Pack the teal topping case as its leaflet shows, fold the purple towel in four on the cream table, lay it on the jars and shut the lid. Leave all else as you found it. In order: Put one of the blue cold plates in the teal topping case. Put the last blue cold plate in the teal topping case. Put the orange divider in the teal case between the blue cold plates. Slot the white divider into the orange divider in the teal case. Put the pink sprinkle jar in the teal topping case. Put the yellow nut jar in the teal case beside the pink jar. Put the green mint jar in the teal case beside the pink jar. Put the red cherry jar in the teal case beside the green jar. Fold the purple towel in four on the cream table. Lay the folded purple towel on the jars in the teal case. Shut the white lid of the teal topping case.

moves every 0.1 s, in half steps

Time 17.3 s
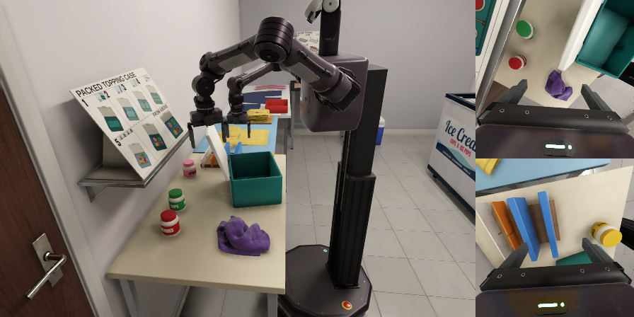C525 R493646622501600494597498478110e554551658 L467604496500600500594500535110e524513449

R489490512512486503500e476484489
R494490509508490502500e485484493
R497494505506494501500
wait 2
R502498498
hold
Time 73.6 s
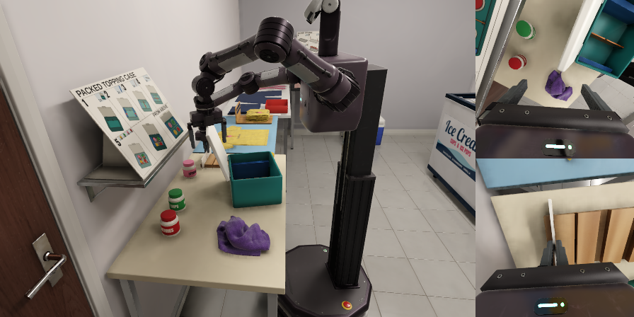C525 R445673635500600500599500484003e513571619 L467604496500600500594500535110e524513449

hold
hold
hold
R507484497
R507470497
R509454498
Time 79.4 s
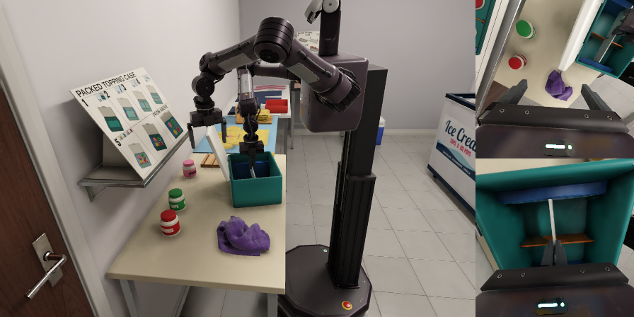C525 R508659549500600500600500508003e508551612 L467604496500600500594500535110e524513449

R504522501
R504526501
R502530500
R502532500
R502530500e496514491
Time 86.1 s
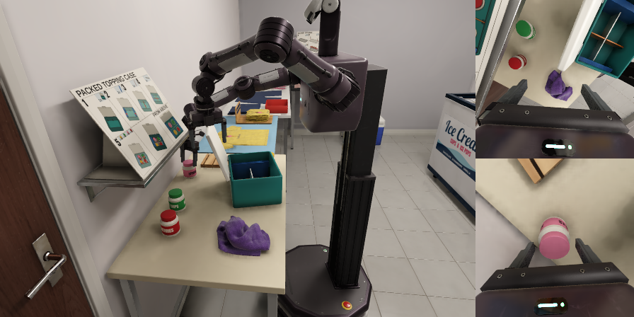C525 R425668588489598486578500437083e506572595 L467604496500600500594500535110e524513449

R508496500500500500460
R508498500500500500460
hold
R508496500500500500460
R508496500500500500460
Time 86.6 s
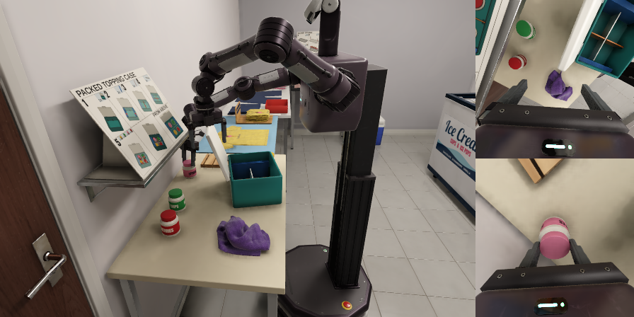C525 R425668588490599486578499437057e506572594 L467604496500600500594500535110e524513449

R508496500500500500490
R510496500500500500490
R510496500500500502490
hold
hold
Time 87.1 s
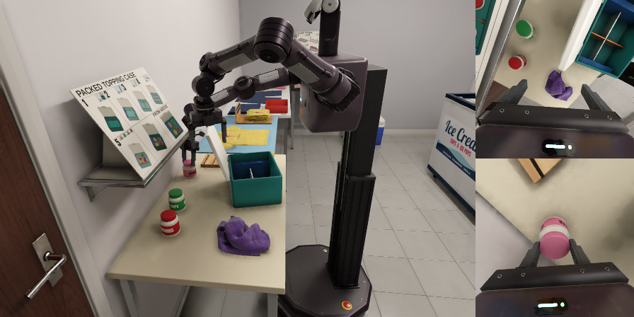C525 R425668588489598486578500437057e506572595 L467604496500600500594500535110e524513449

hold
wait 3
R508494500
hold
hold
hold
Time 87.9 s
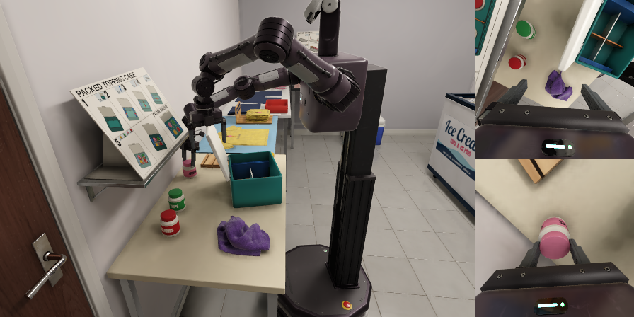C525 R425668588489598486578500437057e506571596 L467604496500600500594500535110e524513449

R510482502
R515468505
R526456512
R541446517500502498500
R562440528
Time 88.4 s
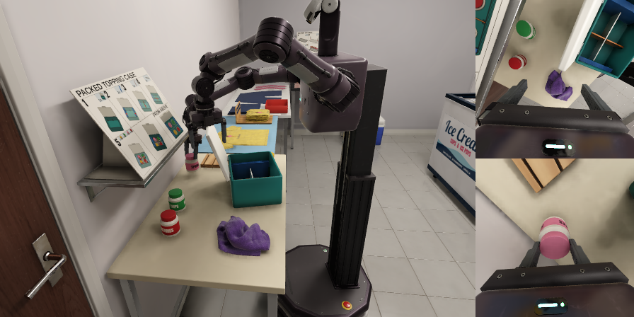C525 R431658591489599487577500436057e508563610 L467604496500600500594500535110e524513449

R579440531
R589440531498498500500e554454602
R590440528
R591442522
R589440513
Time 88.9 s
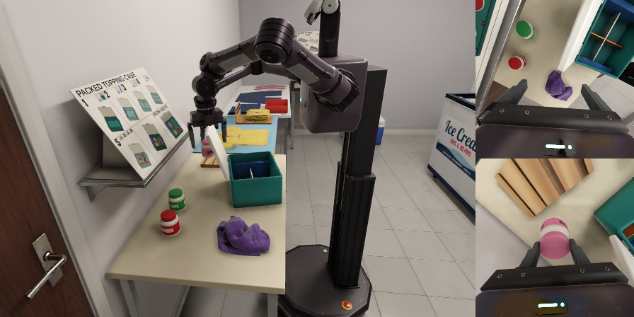C525 R454642599489598486578500437057e524551638 L467604496500600500594500535110e524513449

R589440505
R589440495
R590444480e548482535
R588446464
R580454443
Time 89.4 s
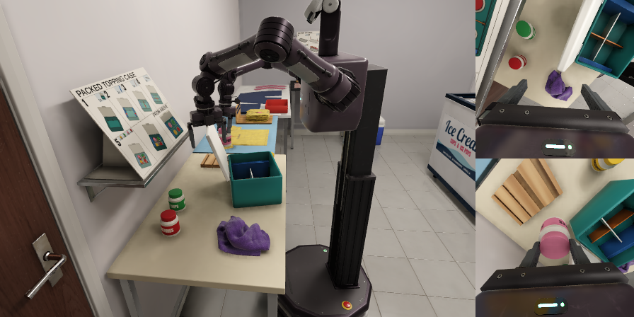C525 R477626594488598486578500437057e540546651 L467604496500600500594500535110e524513449

R571464427
R560474413e474476478
R550484402e457472464
R542492399e445480453
R536498397e437488441
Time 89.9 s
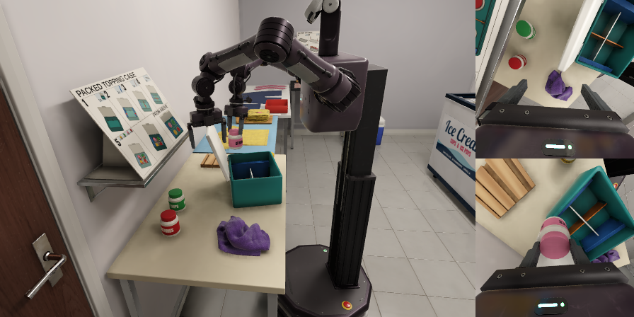C525 R491622570489598486578500437057e533541645 L467604496500600500594500535110e524513449

R530504396500500500500e433490432
R525510395e432494426
R520514396e434498416
R518516397e441502414
R517516403e449506411
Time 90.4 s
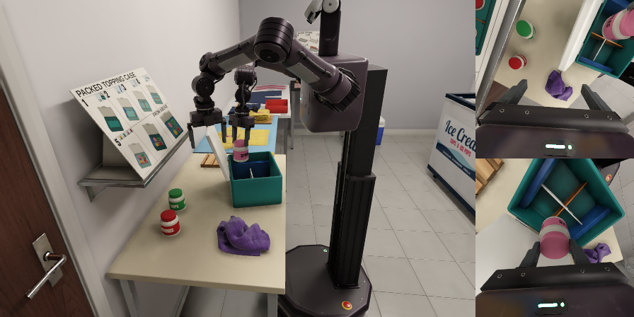C525 R496626542489599487578500437057e515540624 L467604496500600500594500535110e524513449

R514514415e460508418
R511510439
R508504465
R503500486
R502498498
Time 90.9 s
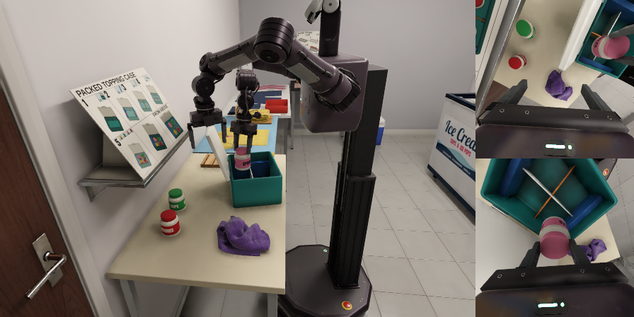C525 R497628530489599487578500437057e509541610 L467604495500600500594500535110e524513449

hold
hold
hold
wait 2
R502498500
R498500502
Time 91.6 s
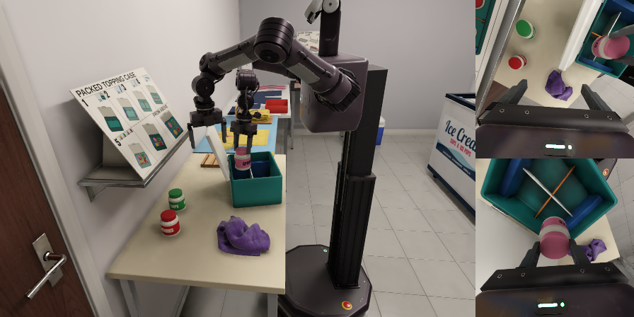C525 R497628530489598486578500437057e509541610 L467604496500600500594500535110e524513449

hold
hold
hold
R502508500
R502522500
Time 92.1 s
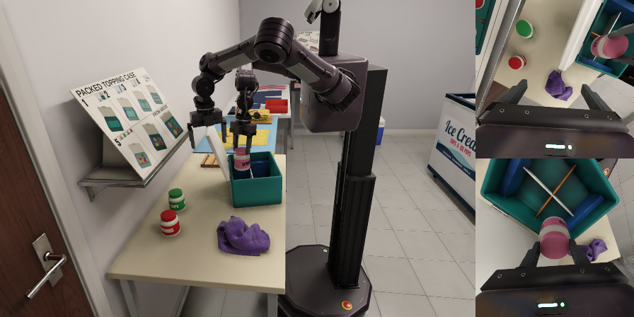C525 R497629530489598486578500437057e509542610 L467604496500600500594500535110e524513449

R502542498
R500556498
R502566500e492534488
R502570500e493538486
R504572501e494540489
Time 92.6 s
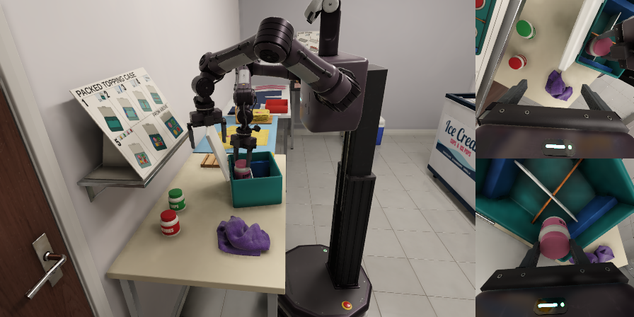C525 R497646529489599487578500437057e507550607 L467604496500600500594500535110e524513449

R504572501e494542489
R502566500e496538491
R502556500
R503540503
R503526503
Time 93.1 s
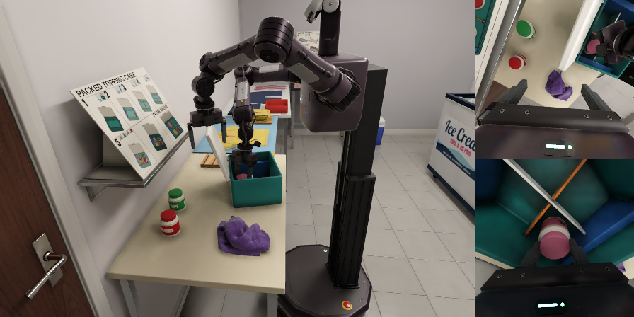C525 R497663529489599487578500437057e506560605 L467604496500600500594500535110e524513449

R502516500
R502512500500500500510
R502506500
hold
hold
